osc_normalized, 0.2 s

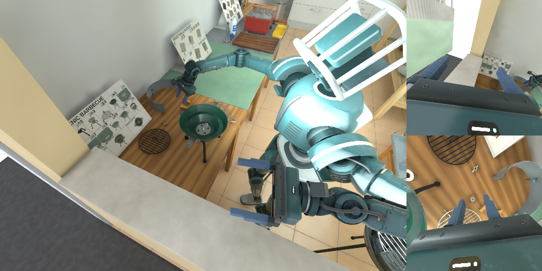R 556 -359 205, 35 -6 -94, 62 -73 28, 42. L 394 320 530, 95 -30 -7, -30 -95 1, 110. Base. Camera 488 498 941, -4 -62 -78, -100 7 0

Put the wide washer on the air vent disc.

[-0.033, -0.053, -0.155, 0.097, -0.014, -0.202, 0.24, 0.000, 0.000, 0.000, 0.000, 0.000, 0.000, -1.00, 0.000, 0.000, 0.000]
